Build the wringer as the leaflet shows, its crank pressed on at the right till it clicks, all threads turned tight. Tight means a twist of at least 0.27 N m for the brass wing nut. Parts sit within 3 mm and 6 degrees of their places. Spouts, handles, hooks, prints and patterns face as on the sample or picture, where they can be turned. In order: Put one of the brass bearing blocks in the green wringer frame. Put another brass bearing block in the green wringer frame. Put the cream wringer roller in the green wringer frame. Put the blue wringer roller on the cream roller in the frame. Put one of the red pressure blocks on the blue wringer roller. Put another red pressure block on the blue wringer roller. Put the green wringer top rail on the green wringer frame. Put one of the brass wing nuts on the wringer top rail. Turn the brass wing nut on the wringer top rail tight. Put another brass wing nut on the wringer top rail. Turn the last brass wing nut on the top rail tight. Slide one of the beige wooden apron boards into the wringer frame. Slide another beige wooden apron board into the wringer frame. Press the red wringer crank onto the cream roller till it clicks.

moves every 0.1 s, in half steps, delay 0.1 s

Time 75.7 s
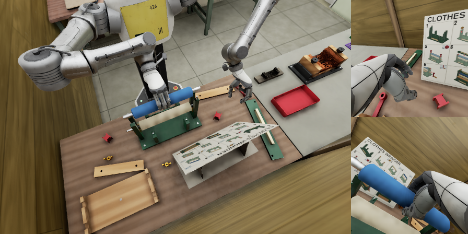C564 R483658341512591461536460416039t513518634i525573635m507574635r489576631e400593336 L573687364481592466412500547046t513480634i526419635m507418635r489456571e595580443

Rt506544485
Rt506544485
Rt506544485
R496494501t506544485
R494496500t506544485
R494496500t506544485
Rt506544485
Rt506544485
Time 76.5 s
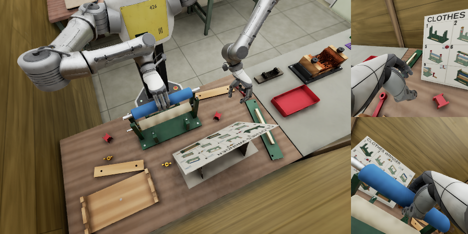C564 R482659341512591461536460416039t513518634i525573635m507574635r489576631e399593336 L573687364481592466412500547046t513480634i526419635m507418635r489456571e595580443

Rt506544485
Rt506544485i498479493
R499502504t506544485
R501516504500502500500t506544485
R499532504t507544485
R499540504t507544485
R497544505t507544485
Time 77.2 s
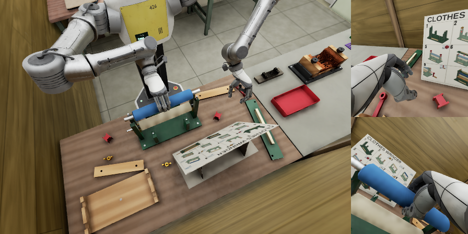C564 R483663340512591461535459415039t513518634i526573635m507574636r489576631e401597335 L573687364481592466412500547046t513480634i526419635m507418635r489456571e595580443

R497542505t507544485
R496536506t507544485
R497528505t507544485
R497520505t507544485
R499522503498500501500t506538488i497482494m499488495
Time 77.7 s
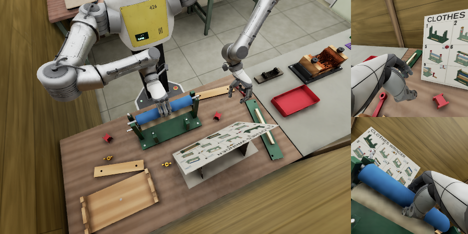C564 R483675341512591461535460415039t513518634i526573635m507574636r489576631e404606333 L573687364481592466412500547046t513480634i526419635m507418635r489456571e595580443

R497514503t502517497i499492498m499495498r500498500
Rt500499500i501500500m501500500r500501500
Ri501501500m500501500
Rm500501500r500501500
Rt500501500i500501500m500501500r500501500
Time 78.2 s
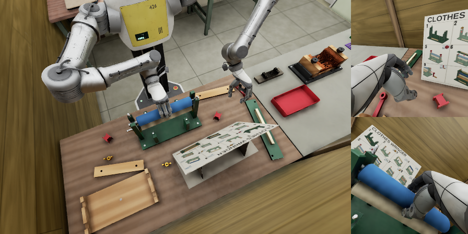C564 R483678341512591460535459416043t513515634i526574635m507575636r489576631e405608333 L573687364481592466412500547046t513480634i526419635m507418635r489456571e595580443

Rt500499500i500502500m500502500r500503500
Rt500497500i500507500m500507500r500506500
Rt499497500i499510500m500509500r500509500
Rt499496500i499511500m500511500r500510500
Rt499495500i499510500m500510500r500510500
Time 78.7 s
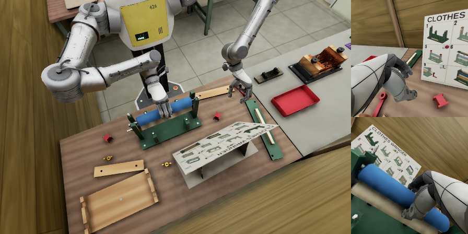C564 R483678341512591461535459416053t512513634i526582635m507582636r489583631e405608333 L573687364481592466412500547046t513480634i526419635m507418635r489456571e595580443

Rt500498500r500506500
hold
hold
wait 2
R496486508
R494470515
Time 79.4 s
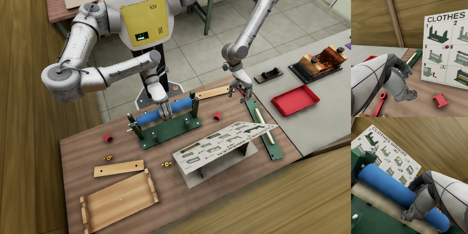C564 R482678341512591461535459416066t512510634i525591635m507592636r489592631e405608333 L573687364481592466412500547046t513480634i526419635m507418635r489456571e595580443

R492450521
R490440527e508432510
R491442524e511420513
R494456519e506438513
R497478509e498470507
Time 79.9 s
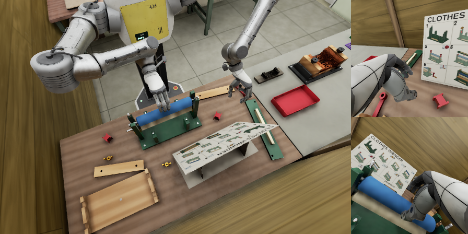C564 R481665346512591460535459416066t512510634i525591635m507592636r489592631e407596335 L573687364481592466412500547046t513480634i526419635m507418635r489456571e595580443

hold
hold
hold
R488498489 L487510498
R477492476501498497500 L475520494
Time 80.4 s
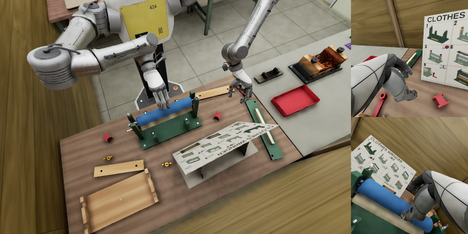C564 R481663346512591461535459416066t512510634i525591635m507592636r489592631e407592336 L573687364481592466412500547046t513480634i526419635m507418635r489456571e595580443

R462486454503498495500 L456534483
R449482435504498492500 L441544475
R439480423502498493500 L434552473
R433478419502496493500 L435552475
R430478422 L450540483
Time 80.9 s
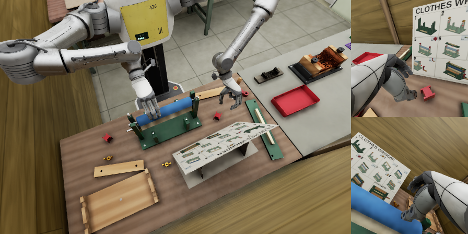C564 R470659331516591463535459416066t512510634i525591635m507592636r489593631e383589339 L561697359482592466412500547046t513480634i526419635m507418635r489456571e591588429

R427480425499498496500 L467526490
R424484430497500499500e398488555 L484512495
R421486431498502501500e413488556 L494506500
R416490437497504503500
R412496445496504506500 L501502502
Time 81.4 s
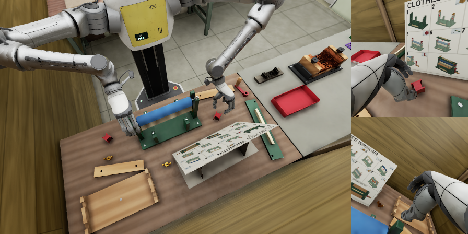C564 R451654312518591462535459416066t512510634i525591635m507592636r489593631e354586353 L555702356482592466412500547046t513480634i526419635m507418635r489456571e588594421

R407504455496504508500
R402512465497504509500
R399520481498504507500
R399524495
R406530508
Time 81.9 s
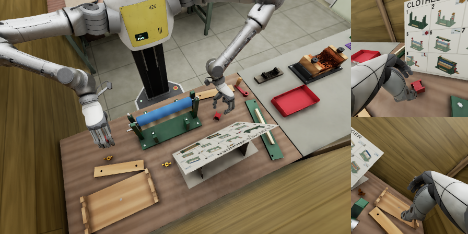C564 R426656303511591460535459416066t512510634i525591635m507592636r489593631e336587368 L555702356481592466412500547046t513480634i526419635m507418635r489456571e588594421

R415532517502500499500
R437528519501498497500
R459520516
R482512510
R496504506
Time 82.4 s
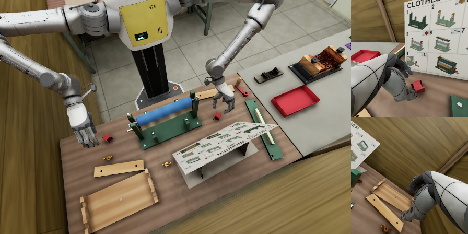C564 R409663306512591460535459416066t512510634i525591635m507592636r489593631e324589383 L555701356482592466412500547046t513480634i526419635m507418635r489456571e588594421

hold
hold
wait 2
R503500503
R505500503 L503502503
hold
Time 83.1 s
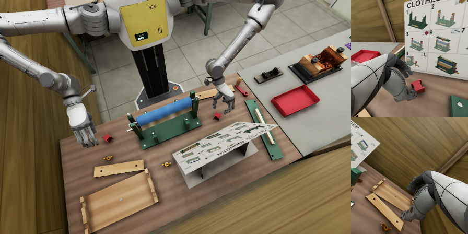C564 R409663306512591460535459416066t512510634i525591635m507592636r489593631e324589384 L555702356482592466412500547046t513480634i526419635m507418635r489456571e588594421

hold
hold
L497512499
L496524493e489512480
L494536489
L494542487
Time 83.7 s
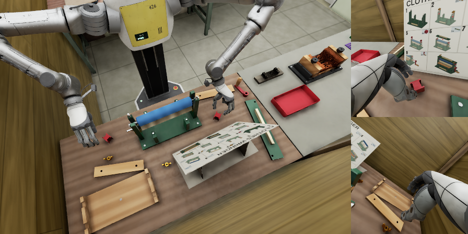C564 R409663306512591460535459416066t512510634i525591635m507592636r489593631e324589383 L554704355482592466412500547046t513480634i526419635m507418635r489456571e587595419

L492540490
L495530491
L499518496
L500508500
hold
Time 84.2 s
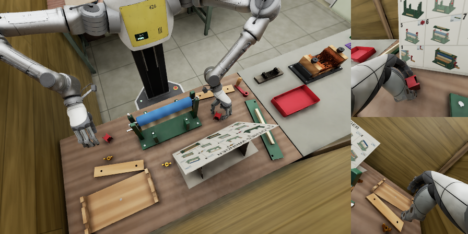C564 R409663306512591460535459416066t512510634i525591635m507592636r489593631e324589383 L553712352482592466412500547046t513480634i526419635m507418635r489456571e585602415

Lt500498500i500502500m500501500
Lt501495500i500506500m500505500
Lt501492500i500509500m500508500
Lt502490500i500505500m500510500
Lt501496500i500506500m500505500
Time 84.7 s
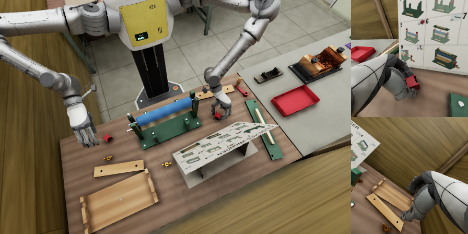C564 R409663306512591460535459416066t512510634i525591635m507592636r489593631e324589383 L553712352482592466412500547033t515474634i526426636m507425635r489456571e585602414

Lt500501500i500502500m499500500
Lt500493498i499504499m499503499r500500499
Lt501484496i499507498m500507498r500500497
Lt502478494i498510497m500509496
Lt502480494r500500497
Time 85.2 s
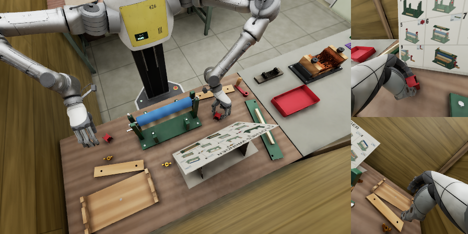C564 R409663306512591460535459416066t512510634i525591635m507592636r489593631e324589383 L553712352482592466412500547027t515472634i526428635m507428635r489456569e585602414

L501498502t502479494i499511497m499510496r500500497
L501490502t501480494r500500497
L501480502t501480494m500510497r500499497
L501468504t501480494r500499497
L501460504t501480494r500499497
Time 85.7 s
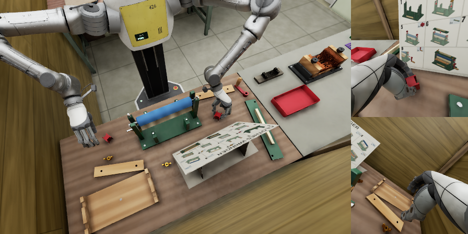C564 R409663306512591460535459416066t512510634i525591635m507592636r489593631e324589383 L553709352482592466412500547027t515471634i526428635m507428635r489456564e585601415

L501462502t501480494r500499497
L501472502t501480494e496472506
L501484502t501480494r500499499
Lt501480494r500499499
Lt501480494
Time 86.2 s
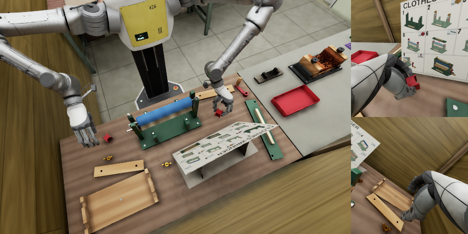C564 R409663306512591460535459416066t512510634i525591635m507592636r489593631e324589384 L553702352482592466412500547027t515471634i526428635m507428635r489454561e585594417

Lt501480494
Lt501480494
Lt501480494
L504496507500498500500t501480494
L511486513500492500500t501480494
L520468523500484500500t501480494
L526448534500476500500t501480494
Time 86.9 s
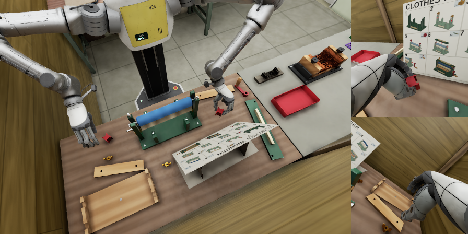C564 R409663306512591460535459416066t512510634i525591635m507592636r489593631e324589384 L554701353482592465411500545027t515471634i526428635m507428635r489453560e586593418

L525428538500470500500t501480494
L517416539500466500500t501480494e497442530
L502410533500462500500t501480494e487438519
L485406526500462500500t501480494
L466408518502462499500t501480494
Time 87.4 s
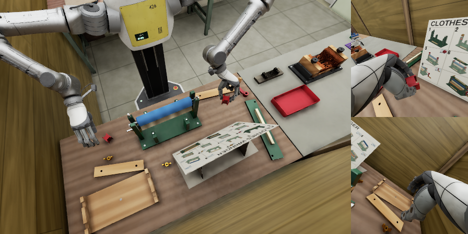C564 R409663306512591460535459416066t512510634i525591635m507592636r489593631e324589383 L558680362493592461401500516027t515471634i526428635m507428635r489453560e587581426

L449412511502462499500t501480494
L432420504502462499500t502480494
L417430496500462500500t502480494e426460440
L406442489500464500500t502480494e414468431
L398454483500468500500t502480494e409478427
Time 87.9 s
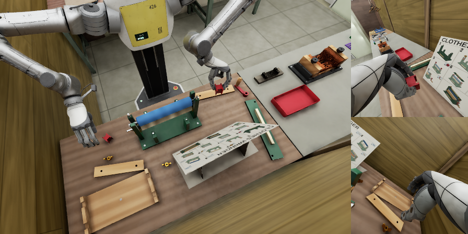C564 R409663306512591460535459416066t512510634i525591635m507592636r489593631e324589383 L543659363507592461401500483027t515471634i526428635m507428635r489453560e575569419

L397468481500472500500t502480494
L403480481500474500500t502480494
L419488485500480500500t502480494
L444494489501488502500t502480494
L469498495501492502500t502480494
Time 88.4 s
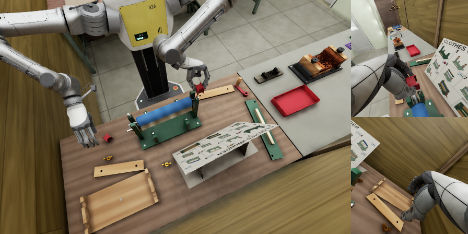C564 R409663306512591461535459416066t512510634i525591635m507592636r489593631e324589383 L520652358516592464408501461027t515471634i526428635m507428635r489453560e553567402

L487500500t502480494
Lt502480494
Lt502480494
Lt502480494
Lt502480494
L501502502t502480494
Lt502480494
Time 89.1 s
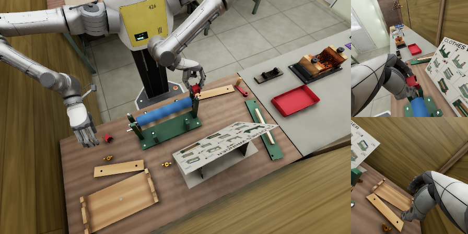C564 R409663306512591460535459416066t512510634i525591635m507592636r489593631e324589383 L517652357516592465409500459027t515471634i526428635m507428635r489453560e549568400

Lt502480494
Lt502480494
Lt502480494
L499504504t502480494
L499512504t502480494
L501520504t502480494
L501526502t502480494
L501528502t502480494
L501528504t502480494
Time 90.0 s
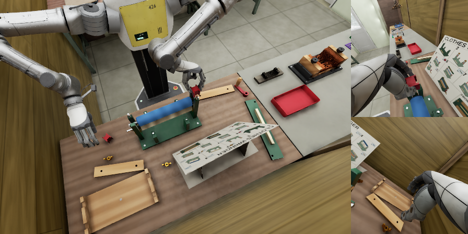C564 R409663306512591460535459416066t512510634i525591635m507592636r489593631e324589383 L517655357516592465409500459027t515471634i526428635m507428635r489453560e549570398

L501528504t502480494
L501526504t502480494
L501520504t502480494
Lt502480494
Lt502480494
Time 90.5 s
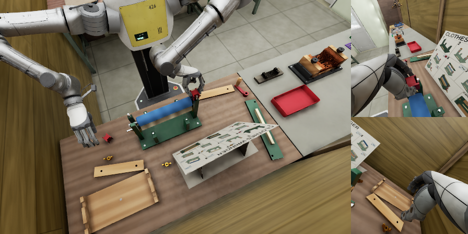C564 R409663306512591460535459416066t512510634i525591635m507592636r489593631e324589383 L517662357516592465409501459027t515471634i526428635m507428635r489453560e548574396

Lt502480494
Lt502480494
L501504502t502483496i498510498m499509497
L501512502502500499500t501485496i498509498m499508497
L503516501507500502500t501486497i499508498
L502514499515500508500t501487497i499507498m500507498
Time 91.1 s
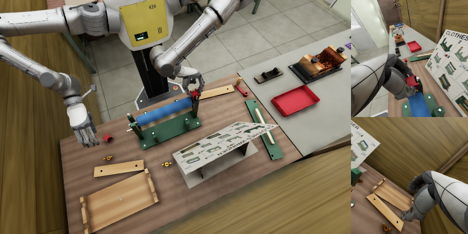C564 R409663306512591460535459416066t512510634i525591635m507592636r489593631e324589383 L517663357516592465409501459027t515471634i526428636m507428635r489453560e548575395

L502508499520500510500t501488497m500506498
L504508499523500511500t501488497i499506498
L502508499525500511500t501488498
L502508499524500509500t501489498
L502508499522500510500t501489498
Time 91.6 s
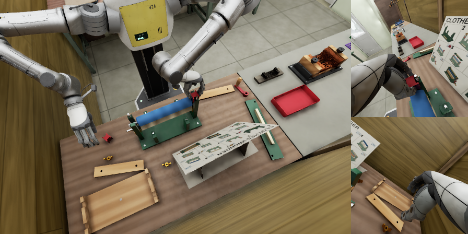C564 R409663306512591460535459416066t512510634i525591635m507592636r489593631e324589383 L517666357509598482409501459028t515472634i526428635m507428635r489453560e551579395

L504510499520500510500
L502506499515500508500t500494499i500503500m500503499
Lt500501500i500501500m500501500
L501502502i500499500m500499500
hold
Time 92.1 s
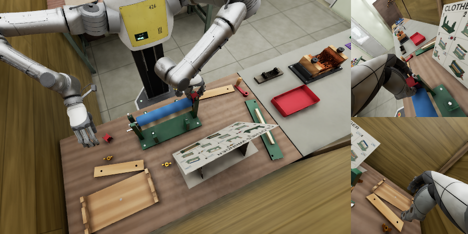C564 R409663306512591460535459416066t512510634i525591635m507592636r489593631e324589383 L517667357503600497409502459030t515473634i526428635m507427636r489453560e552582394

Lt500501500i500499500m500499500
Li500499500m500499500
Lt499504500i500496500m500496500
hold
Lr500501503
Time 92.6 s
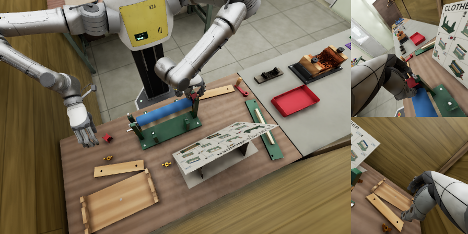C564 R409663306512591460535459416066t512510634i525591635m507592636r489593631e324589383 L517667357503600497409501459036t514476634i526424635m507423636r489453560e552583394

Lr500501506
Lt500499500r500501506
Lr500501506
Lr500501505
Lr500501504
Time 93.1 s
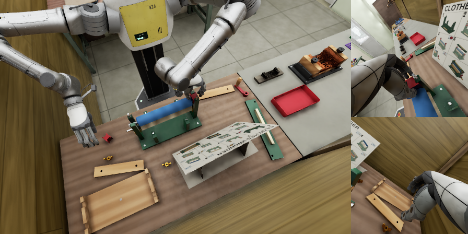C564 R409663306512591460535459416066t512510634i525591635m507592636r489593631e324589383 L517667357503600497409501459038t514477634i526423635m507422636r489455567e552583394

Lr500501502
L501494504e488482502
L501480504e482460508
L501460504e484452514
L501442504e491454518
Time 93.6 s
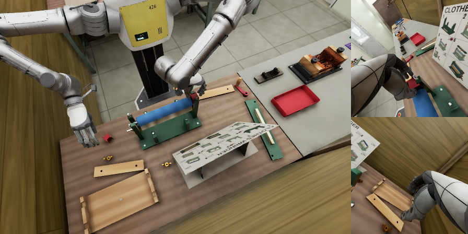C564 R409663306512591460535459416066t512510634i525591635m507592636r489593631e324589383 L517664357503600497409501459038t514476634i526423635m507422636r489456571e551579395

L501438504e494456519
L501450502e485454518
L501470502e483464512
L501488502e487482504
hold
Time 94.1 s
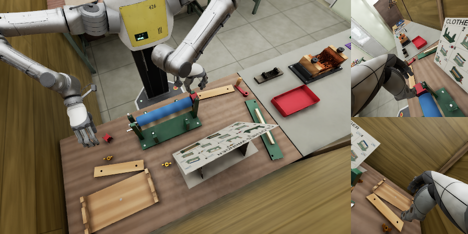C564 R409663306512591460535459416066t512510634i525591635m507592636r489593631e324589383 L517652357503600497409501459038t514476634i526423635m507422636r489456571e548567399

hold
L503500503
L501494504
L501482504
L499468503
L501452502
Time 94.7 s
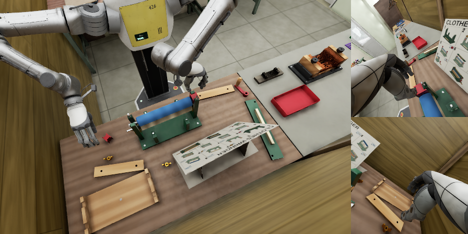C564 R409663306512591460535459416066t512510634i525591635m507592636r489593631e324589383 L517651357503600497409501459038t514476634i526423635m507422636r489456571e548566400

L501450504e485462520
L501458504e479458520
L499474504e483472512
Le491490503
hold
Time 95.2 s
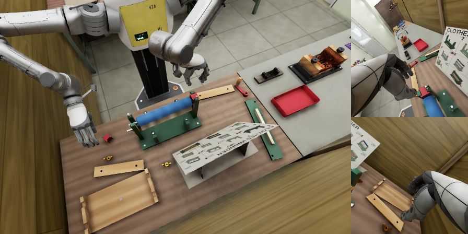C564 R409663306512591460535459416066t512510634i525591635m507592636r489593631e324589383 L517640357503600497409501459038t514476634i526423635m507422636r489456571e545558405

hold
hold
hold
hold
hold
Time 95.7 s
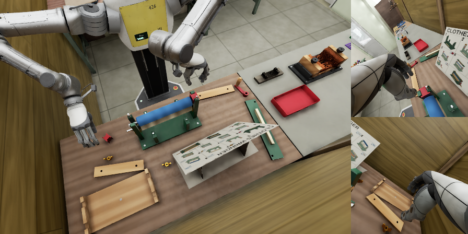C564 R409663306512591460535459416066t512510634i525591635m507592636r489593631e324589383 L517640357503600497409501459038t514476634i526423635m507422636r489456571e545558405

hold
B500501499
B503506489
B508516473
B513526454
B517534442
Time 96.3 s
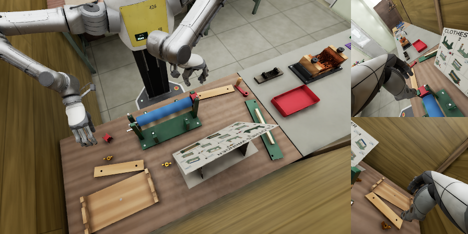C564 R406663307511591460532459415066t512510634i525591635m507592636r489593631e324589387 L515639355503600497407502462038t514476634i526422635m507422636r489456571e546558401

B519537437
B518535441
B514528451
L495500504 B509518468
hold
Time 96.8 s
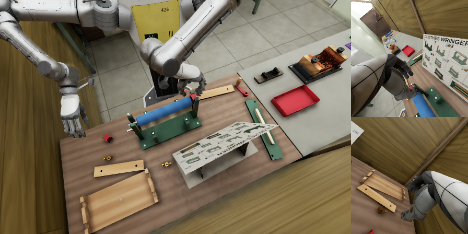C564 R394663316502591459515459410066t512510634i525591635m507592636r489593631e328589412 L511640341502600497402501482038t514476634i526422635m507422636r489456571e548558381

hold
hold
hold
hold
hold
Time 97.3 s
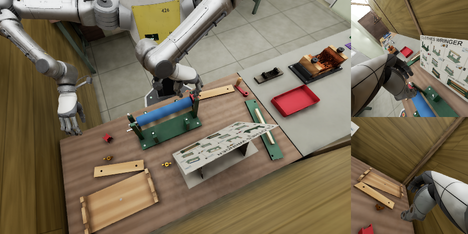C564 R390663318502591459512459410066t512510634i525591635m507592636r489593631e329589415 L508640340502600496401502484038t514476634i526422635m507422636r489456571e548558379

Rt500499500i500502501
Rt499494500i500508501m500505500r499489497 L499500504
Rt498487500i500511501m500512500r498469485
Rt497483499i501516499m500517500r499455461
Rt498487498i501510499m500515499r501466449
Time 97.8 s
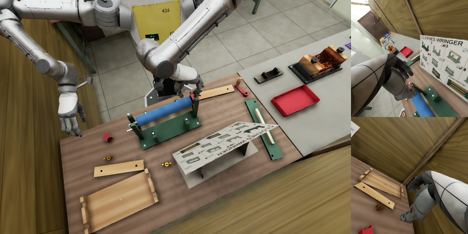C564 R391663318502591459513459410079t511503634i525600637m507598636r488577626e329589415 L509640340502600497401501484038t514476634i526422635m507422636r489456571e548558379

Rt499493499i500507498r502486460
Ri500503499
Rr501500494
Rr500500498
Lt500502500i500497501m500499500
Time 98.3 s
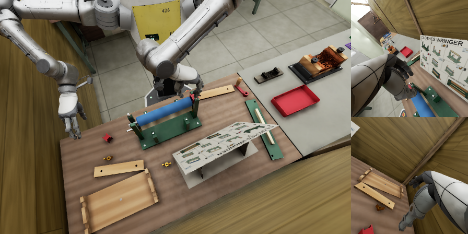C564 R391663318502591459513459410104t509490633i526613635m507612635r490543572e329589414 L509640340502600497401501484038t514476634i526422635m507422636r489456571e548558379

Lt498510501i500487502m500493500r500502509
Lt496522501i499475501m500481501r499498531
Lt496528499i499475499m499475501r498466555
Lt497523497i499480497m499475499r498436548
Lr501441524
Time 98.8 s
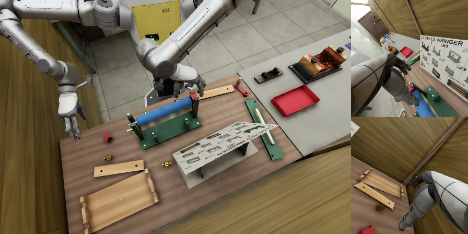C564 R391663318502591459513459410104t509490633i526613635m507612635r489543571e329589414 L509640340502600497401501484089t510502635i525395636m507399637r488439621e548558379

Lr501464502
Lr501486498
Rt500503501i500498501m500498501 Lt500498501i500502501r500497499
R503508503501504497500t501506501i500493501m500495500 L512506504498496501500t501493501i500507501m500504500r500505500
R504518505504508492500t501509501i500490501m500492500 L525510506496488501500t502489501i500510501m500507500r500509500
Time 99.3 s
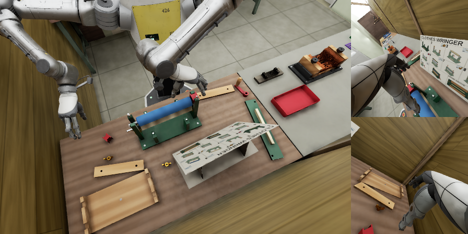C564 R391663318502591459512459410104t509491633i526611635m507611635r489543571e329589414 L509640340502600496401501484104t509509633i525389635m506388635r488389632e548558379

R506532506508516487500t502510500i500489500m500490500 L545516510493478504500t502488500i500511500m500510500r500510500
R507546508511522484500t502509499i500490499m500490500 L563522511489470506500t501497500i500503500m500510500r500504500
R508552510511524482500t501509500i500490500m500490500 L574528514487466506500t500498500i500503500m500505500r500504500
R504554511512526479500t501509500i500491500m500490500 L576528515485464507500t500499500i500498500m500499500
R502554512512526479500t502510500i500490500m500489500 L575528515485464507500t500493500i500501500m500499500
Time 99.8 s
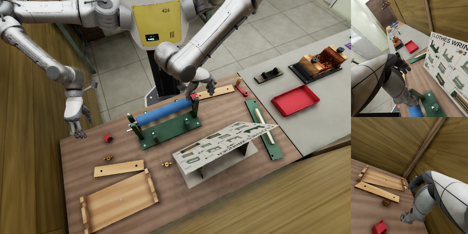C564 R392673319508593465492466406071t511507634i525593636m507595635r489543571e330591408 L522645342500599488408495462081t511498634i525401636m506401635r488400632e559559381

R501556510512526479500t502510500i500490500m500489500 L572528514487464506500t500499500i500500499m500503500e557508521
R501556510512526479500t501504500i500496500m500495500 L570528515489462506500t500500499i500502500e554508522
R501556510512526479500t500503500i500497500m500495500 L570528513489462506500t500499500i500499500m501500500
R504554511513526481500t500503500 L567528512488464508500t500501500i500502500m501500500
R504554511513526481500t499500500m500499500 L567528512488464508500t500501500
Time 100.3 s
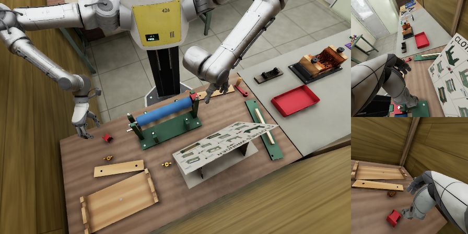C564 R393687322519594473465481408050t513517634i525583636m507583635r489543571e332596400 L540652344500597477426484435077t511494634i525400636m507402635r489402632e575562387

R504554511512526479500t500509499i500494499m500496499r500500499 L565528512488462508500t500501500m500501500
R502554512512524479500t500501500i500499500m500499500r499500500e508516474 L564530510490462508500
R501546510511520484500t500501500i500501500m500501500r500500501 L562530509490464508500
R501534508506516487500m500502500r500500501 L561528507490464509500
R502520506504510492500m500501500 L559530508490462509500
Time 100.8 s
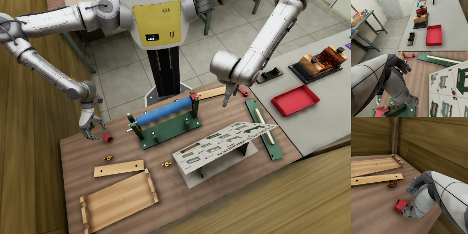C564 R394700324530593477445498417044t514520634i525581635m507581635r489543572e334601394 L556659346502594467452472417077t511496634i525403635m507402635r489402632e590567395

R501510504 L559528508490462509500e540518531
L558530508493464511500e537518530
R501502504500500500500 L554528505493464511500
R501500502 L552530504493462511500
L552530504493462511500
